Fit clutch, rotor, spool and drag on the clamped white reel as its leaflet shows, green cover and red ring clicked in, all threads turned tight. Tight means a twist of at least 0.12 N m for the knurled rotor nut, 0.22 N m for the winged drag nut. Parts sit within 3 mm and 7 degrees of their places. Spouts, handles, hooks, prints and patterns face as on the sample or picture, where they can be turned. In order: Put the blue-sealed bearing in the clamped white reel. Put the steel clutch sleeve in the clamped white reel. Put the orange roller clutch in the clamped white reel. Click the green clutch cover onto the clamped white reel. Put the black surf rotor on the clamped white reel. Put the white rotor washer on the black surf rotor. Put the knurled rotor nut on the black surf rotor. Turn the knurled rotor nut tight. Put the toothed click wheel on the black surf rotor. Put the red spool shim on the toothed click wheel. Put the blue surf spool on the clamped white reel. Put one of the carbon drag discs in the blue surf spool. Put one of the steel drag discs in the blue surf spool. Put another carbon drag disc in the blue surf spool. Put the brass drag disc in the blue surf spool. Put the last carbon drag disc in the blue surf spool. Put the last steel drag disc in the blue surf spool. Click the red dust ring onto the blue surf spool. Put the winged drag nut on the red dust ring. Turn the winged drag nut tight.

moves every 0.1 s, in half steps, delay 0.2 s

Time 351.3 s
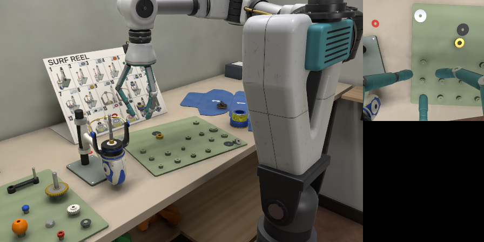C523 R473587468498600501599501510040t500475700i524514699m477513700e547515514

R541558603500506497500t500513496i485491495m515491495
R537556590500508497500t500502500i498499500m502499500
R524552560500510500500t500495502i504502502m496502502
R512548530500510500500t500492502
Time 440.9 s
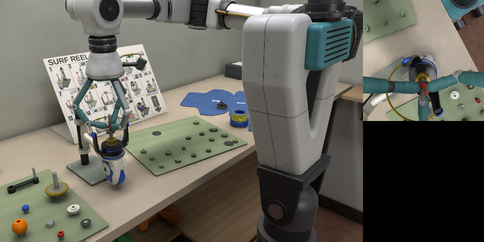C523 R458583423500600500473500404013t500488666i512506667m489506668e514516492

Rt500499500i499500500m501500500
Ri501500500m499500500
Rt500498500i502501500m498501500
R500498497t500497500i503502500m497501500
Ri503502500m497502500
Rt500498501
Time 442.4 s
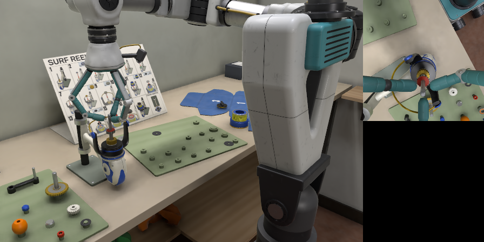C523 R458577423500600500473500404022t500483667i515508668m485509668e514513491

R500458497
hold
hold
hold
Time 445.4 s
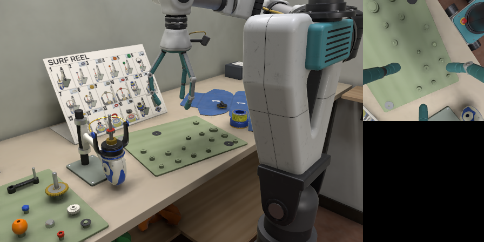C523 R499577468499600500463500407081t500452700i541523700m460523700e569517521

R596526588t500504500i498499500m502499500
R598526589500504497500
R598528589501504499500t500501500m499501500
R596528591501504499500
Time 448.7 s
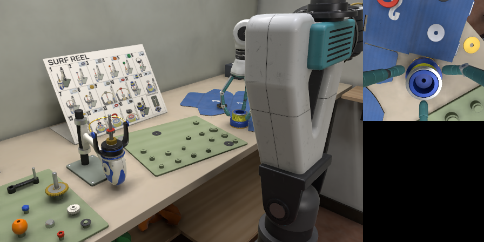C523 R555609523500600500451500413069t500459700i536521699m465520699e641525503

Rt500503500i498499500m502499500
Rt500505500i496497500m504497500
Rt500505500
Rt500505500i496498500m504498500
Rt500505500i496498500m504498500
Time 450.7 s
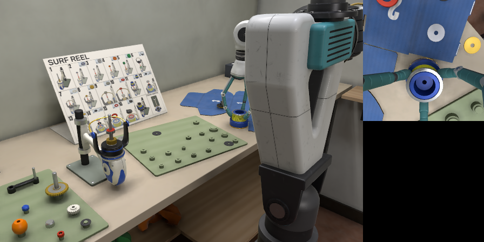C523 R555609523500600500451500413048t500472699i527516699m473516699e641525503

R472436468500498500500
R449436444500494500500
R426438424500492500500e447496537
R415442412e427490545
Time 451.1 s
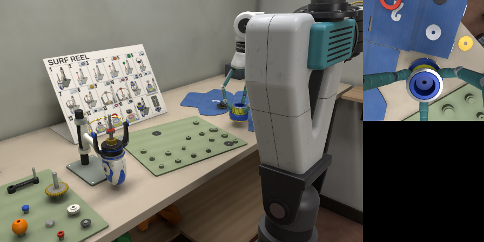C523 R554601521500600500451500413048t500472699i527516699m473516699e641525504

R411444408500494500500e413490548
R410448404e404494548
R411450402500496500500e399490545
R411450402499496501500
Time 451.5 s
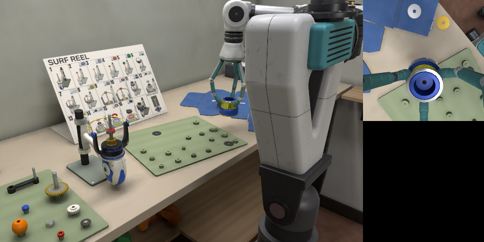C523 R541591508500600500455500411048t500472699i527516699m473516699e629524511

R411450405499496501500
R411448405499494501500
R410448407500494500500
R411446405500494500500
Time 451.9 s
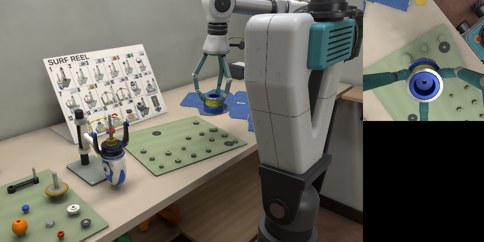C523 R526583492500600500457500410048t500472699i527516699m473516699e609522519

R411446405500494500500e367468506
R410446404499494501500
R410450404499494501500
R410452404
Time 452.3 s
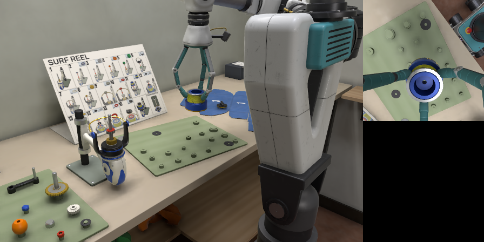C523 R510574477500600500460500408048t500472699i527516699m473516699e585517522

R410456404500496500500
R411458402500496500500i474485491m526483491e379448458
R408460402e388436450
R408460402500496503500e395436443
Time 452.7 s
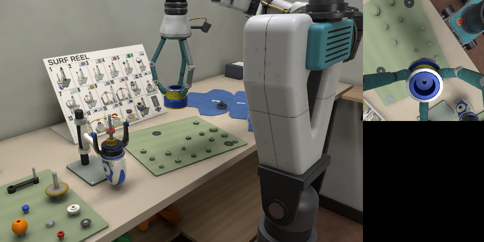C523 R495567461500600500463500407048t500472699i527516699m473516699e560511518

R408462402500496503500e392454437
R408462402499494501500
R407464401
R408466402499494501500
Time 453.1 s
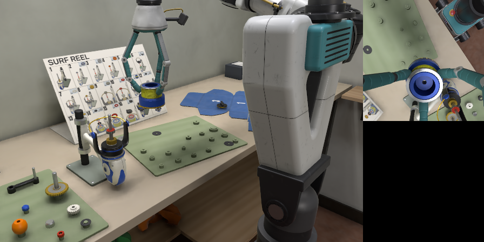C523 R479560446500600500465500406048t500472699i526516699m473516699e540501508

R418474410500494503500
R432484424500492503500
R456504448500490503500
R478520474500490503500
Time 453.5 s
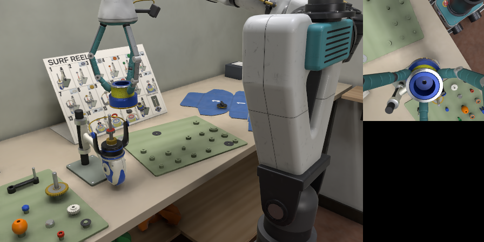C523 R464555430500600500468500405048t500472699i526516699m473516699e523496495

R493522490
Rt500518495m527484490
hold
hold
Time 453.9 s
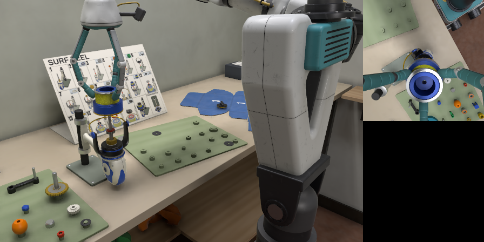C523 R458557423499600500473499404048t500472699i526516699m473516699e517497490

hold
hold
R500512497
R500526497499500499500
R500538497
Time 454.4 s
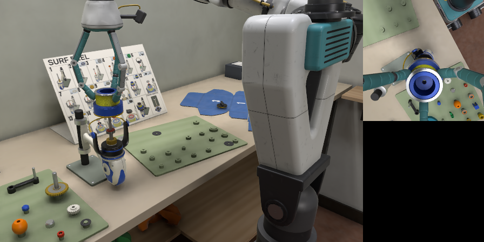C523 R458557423499600500473499404048t500471699i526516699m474516699e517497490

R500538497
R500532497
R500524497
hold
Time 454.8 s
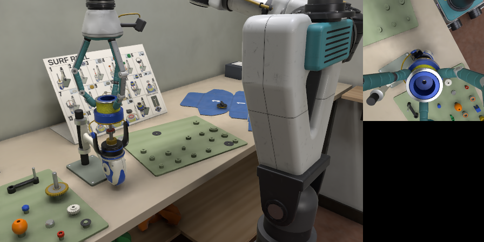C523 R458563423499600499473499404048t500471699i526516699m474516699e517500490

hold
hold
hold
R501510496
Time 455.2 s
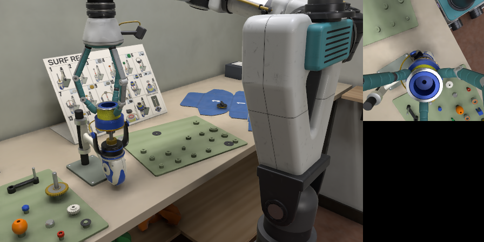C523 R458566423499600499473499404048t500471699i527516699m474516699e516502491

R501520496
R500532497
R500536497
R500532497
R500526497
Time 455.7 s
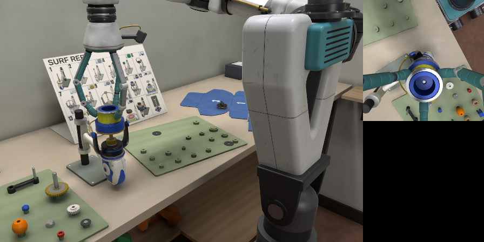C523 R458569423499600499473499404048t500471699i527516699m474516699e516503491

hold
hold
R500500497
hold
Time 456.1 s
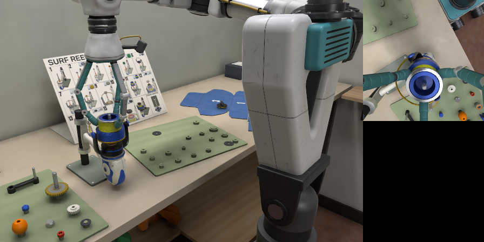C523 R458574423499600499473499404048t500471699i527516699m474516699e516506492

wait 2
Rt500514497i480489494m520488494
Rt500505499i493496498m507496498
Rt500499500i501500500m499500500
Rt500499500i501501500m499501500
Rt500498500i501501500m499501500
Rt500498500i502501500m499501500
Rt500494500i504502500m496502500
hold
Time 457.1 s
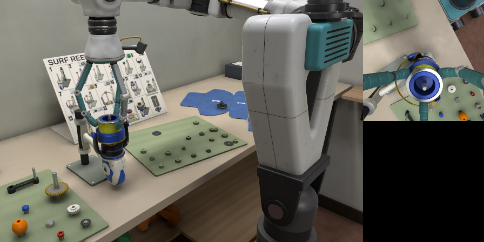C523 R458574423499600499473499404053t500469699i529517699m471517699e516506492

hold
hold
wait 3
Rt500499500
hold
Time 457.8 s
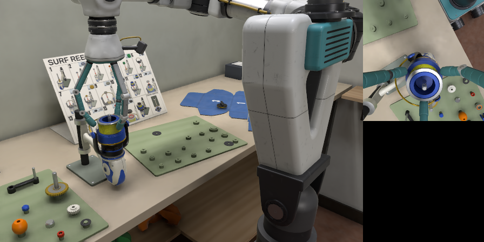C523 R458574423499600499473499404062t500462699i532519699m468519699e516506492

R501500496
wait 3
R500480497
R500462497
R500462497
hold
hold
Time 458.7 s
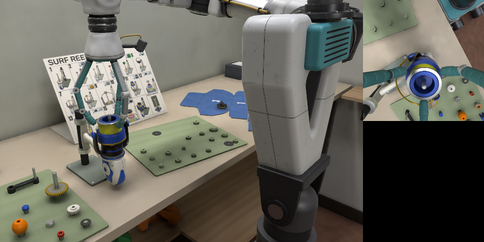C523 R458572423499600499473499404062t500462699i532519699m468519699e516505491

hold
hold
hold
Rt500497501i503501501m497501501
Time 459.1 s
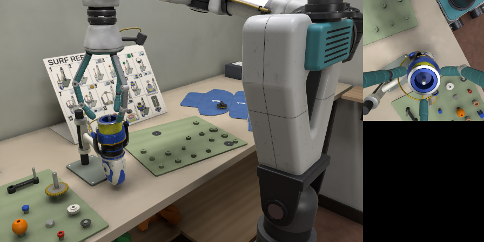C523 R458569423499600499473499404062t500462699i532519699m468519699e516504491

Rt500483504i515508504m485508504
Rt500462504i533519504m467518504
Rt500457501i542524500m458524500
Rt500463496i534520496m466520496
Rt500480496
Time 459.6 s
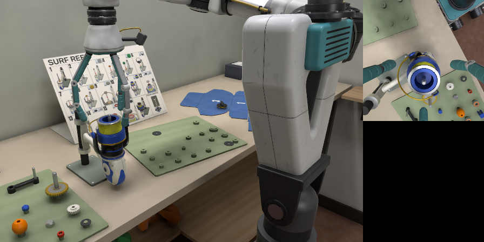C523 R458569423499600499473499404122t500432704i558533704m442533704e516504491

Rt500491498
hold
hold
R504498516500504500500t500506500i495497500m505497500
R511504537500508500500t500512500i490494500m510494500
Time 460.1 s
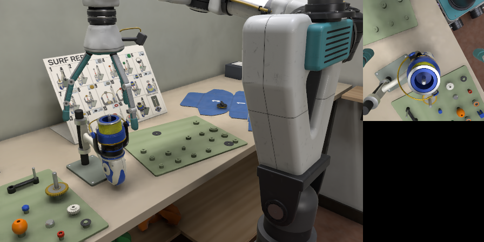C523 R458569423499600499473499404175t500403700i583548700m417548700e516504491

R519522571500510500500t500511500i490494500m510494500
R527544597501510499500t500511500i491495500m509494500
R531560612501508499500t500511500i491495500m510494500
R533566618501508499500t500511500i491495500m510495500
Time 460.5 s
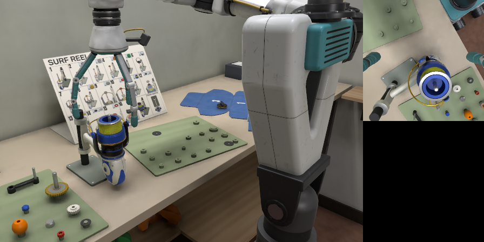C523 R460571431499600499469499405155t500416700i572542700m428542700e520504495

R535568619500508500500t500511500i491495500m510495500
R535566619500508500500t500511500i491495500m510494500
R536564618503506500500t500511500i491494500m510494500
R538564619503506500500t500511500i491494500m510494500
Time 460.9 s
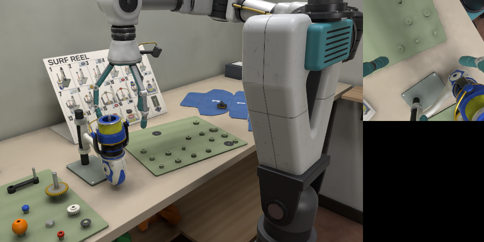C523 R466583451499600499465499406126t500431700i561535700m440535700e533511506

R538564619501506499500t500511500i491494500m510494500
R538564619501508499500t500511500i490495500m510494500
R536564621501508499500t500511500i490495500m510494500
R536564618503508500500t500512493i490494500m510494493
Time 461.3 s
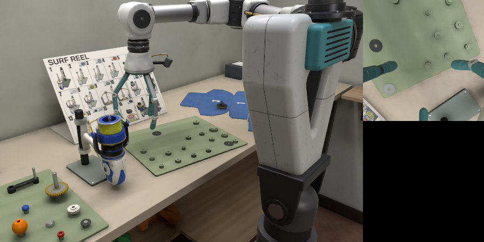C523 R472594472500600499461499408096t500446700i549528700m454527700e548518515

R534564612501508501500t500512483i490494491m510494483
R529562602500508500500t500512473i490494481m510494473e558526514
R523556575501510499500t500511476i490494470m509495476
R513548545501512499500t500511486i491495478m509495486
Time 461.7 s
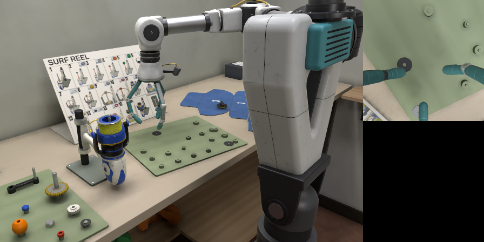C523 R478605492500600499457499410062t500463687i534520694m469518687e561524519

R507532518503510500500t500503495i492496488m502499495
Rt500503499i498499497m503498499
Rt500501500i499500499m501500500
Rt500505498i495497498m506497498
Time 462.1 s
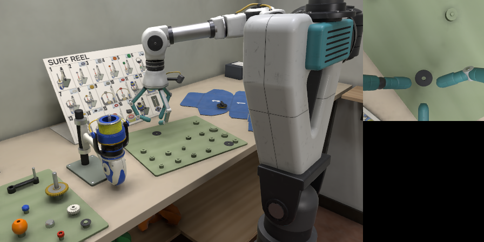C523 R480613500500600500452500412039t500474667i522513668m477513667e566527520

Rt500501500i498499500m501499500
Rt500504498i495497498m505497498
R499508496t500499501i501501501m498501501
R497528494
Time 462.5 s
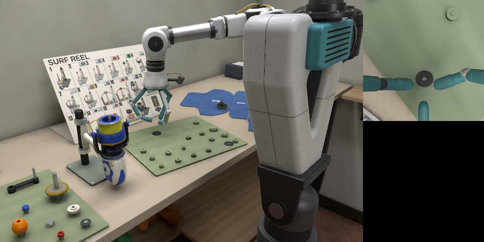C523 R480613500500600500451500413032t500477666i519511667m481511667e566527520

R497546494
R499550496t500499501
R500540497
R500530497
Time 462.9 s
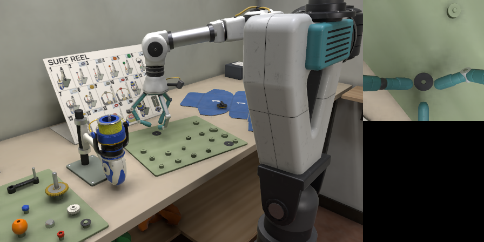C523 R480618500500600500451500413034t500477667i520512667m480512667e565529520

R500522497
R500516497
R500510497
hold
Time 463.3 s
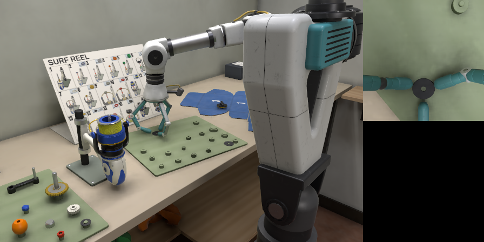C523 R480624500500600500451500413034t500476668i520512667m480512667e565532520

hold
hold
Rt500504501i496497500m504498500
hold
Ri496497500m504498500
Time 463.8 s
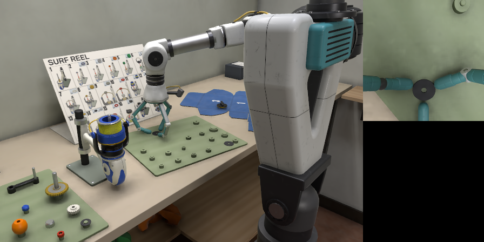C523 R480624500500600501451500413034t500477667i520512667m480512667e564533520

Rt500500501i499500500m501500500
Rt500503499i496498498m504497498
R500504494
Rt500504499i496497498m504497498
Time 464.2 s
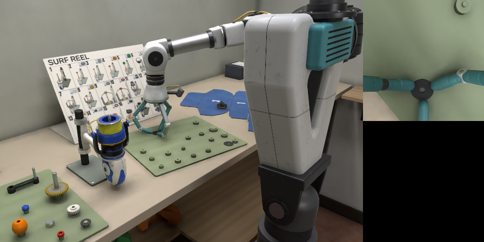C523 R480624500500600501451500413026t500479667i516509667m483510667e564533520

Rt500504499i495497498m505497498
Ri494497497
Rt500505498m506497497
Rt500506498i493496497m507496497
Ri492496496m508495496
R501500496t500507498i491495496
R501490496t500507497m509495495
R500476494i492496496m508495496
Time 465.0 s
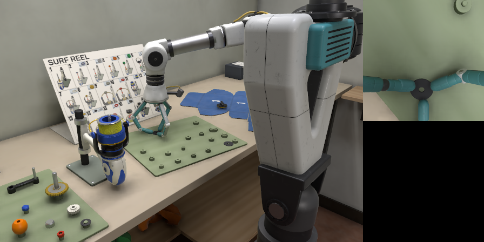C523 R480624500500600500451500413024t500480666i516509667m484509667e564533520

R500456494t500505498m507496497
R497440489500498500500i493497496m506496497
R491426462500494500500i493497497
R480420430500492500500t500504498i494497497m505496497
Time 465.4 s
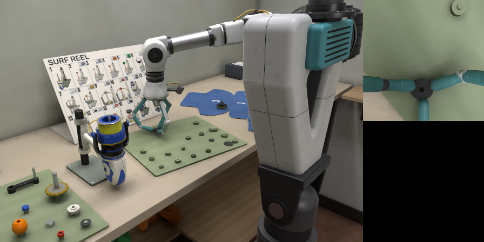C523 R480620500500600500451500413024t500481666i516509667m484510667e565532520

R472418402500492500500e451460489
R469420391501492499500t500504499m505496498
R468422383500492500500
R469424382499492499500
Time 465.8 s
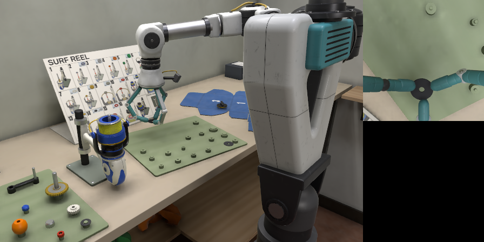C523 R476608489500600500455500411024t500481666i516509667m484509667e561526519

R468426381499494499500
R469426379500494500500t500504498i494498497
R469428379500494500500m504497498
R469428379500494500500
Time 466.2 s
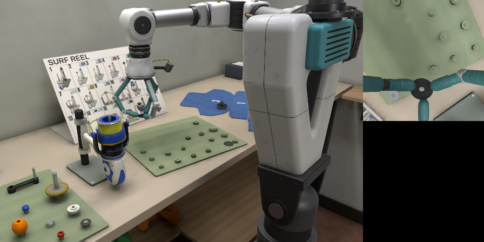C523 R471595469500600500459500409024t500481667i516509667m484509667e549520515

R469428379500494500500
R468430381500494500500
R468432378500492500500
R468438378500492500500
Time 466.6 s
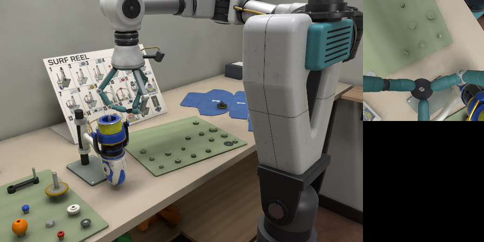C523 R466583449500600501462500408024t500481667i516509667m484509667e535513508

R468448383500490500500
R471464398500488500500
R479488426499484501500
R488508456499482501500
